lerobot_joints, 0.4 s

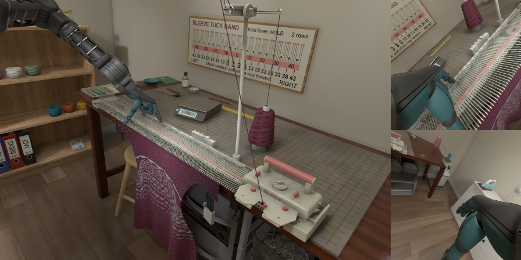R joints -19 48 54 122 67 -93 -4, 369 -543 1006, 0 0 -100, 100 0 0, 96, tips 15 -12 123, 21 106 124, 4 106 125, -13 107 122. L joints 68 99 -101 120 33 -44 79, 408 510 805, 0 0 -100, -89 -46 0, 89, tips 13 31 114, 21 -106 124, 5 -40 64, -10 -38 59. Torso joints 464. Base. Camera 642 -410 1224, -3 90 -43, 100 6 6
{"right_j1.pos": -19.5, "right_j2.pos": 48.0, "right_j3.pos": 53.9, "right_j4.pos": 121.8, "right_j5.pos": 66.5, "right_j6.pos": -93.4, "right_j7.pos": -3.9, "right_grip.pos": 100, "right_thumb_x.pos": 14.9, "right_thumb_y.pos": -12.0, "right_thumb_z.pos": 123.1, "right_index_x.pos": 21.1, "right_index_y.pos": 105.6, "right_index_z.pos": 124.2, "right_middle_x.pos": 3.9, "right_middle_y.pos": 106.3, "right_middle_z.pos": 125.3, "right_ring_x.pos": -12.6, "right_ring_y.pos": 106.7, "right_ring_z.pos": 121.6, "left_j1.pos": 68.5, "left_j2.pos": 98.7, "left_j3.pos": -101.0, "left_j4.pos": 119.5, "left_j5.pos": 33.1, "left_j6.pos": -43.9, "left_j7.pos": 78.7, "left_grip.pos": 92, "left_thumb_x.pos": 13.0, "left_thumb_y.pos": 30.6, "left_thumb_z.pos": 114.0, "left_index_x.pos": 21.0, "left_index_y.pos": -106.0, "left_index_z.pos": 124.1, "left_middle_x.pos": 5.3, "left_middle_y.pos": -39.9, "left_middle_z.pos": 64.1, "left_ring_x.pos": -10.3, "left_ring_y.pos": -37.8, "left_ring_z.pos": 58.9, "t1.pos": 464.5, "forward.pos": 0.0, "left.pos": 0.0, "turn_left.pos": 0.0}

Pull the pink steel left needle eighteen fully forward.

{"right_j1.pos": -19.5, "right_j2.pos": 48.0, "right_j3.pos": 54.0, "right_j4.pos": 121.8, "right_j5.pos": 66.5, "right_j6.pos": -93.4, "right_j7.pos": -3.9, "right_grip.pos": 100, "right_thumb_x.pos": 14.9, "right_thumb_y.pos": -12.0, "right_thumb_z.pos": 123.1, "right_index_x.pos": 21.1, "right_index_y.pos": 105.6, "right_index_z.pos": 124.3, "right_middle_x.pos": 3.9, "right_middle_y.pos": 106.3, "right_middle_z.pos": 125.3, "right_ring_x.pos": -12.6, "right_ring_y.pos": 106.7, "right_ring_z.pos": 121.6, "left_j1.pos": 67.5, "left_j2.pos": 98.9, "left_j3.pos": -102.2, "left_j4.pos": 121.9, "left_j5.pos": 29.2, "left_j6.pos": -44.6, "left_j7.pos": 82.7, "left_grip.pos": 92, "left_thumb_x.pos": 13.1, "left_thumb_y.pos": 30.5, "left_thumb_z.pos": 114.1, "left_index_x.pos": 21.1, "left_index_y.pos": -105.7, "left_index_z.pos": 124.2, "left_middle_x.pos": 5.3, "left_middle_y.pos": -39.1, "left_middle_z.pos": 64.9, "left_ring_x.pos": -10.4, "left_ring_y.pos": -37.9, "left_ring_z.pos": 58.9, "t1.pos": 464.4, "forward.pos": -0.1, "left.pos": -0.2, "turn_left.pos": 0.0}
